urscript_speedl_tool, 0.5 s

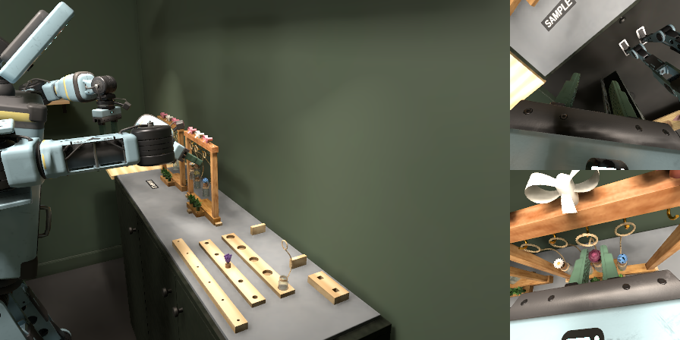R -203 399 1317, 69 56 45, 53 4 -85, 19. L -573 366 1500, 0 100 -2, -35 -2 -94, 51. Base. Camera 602, 0 31 95, 100 -1 0

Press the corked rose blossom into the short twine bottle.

speedl(in_tool([-0.003, 0.002, 0.033, 0.00, 0.00, 0.00]), a=5) # right
rq_move(255) # right
speedl(in_tool([0.000, 0.000, 0.000, 0.00, 0.00, 0.00]), a=5) # left
rq_move(138) # left
set_base([0.000, 0.000, 0.000])
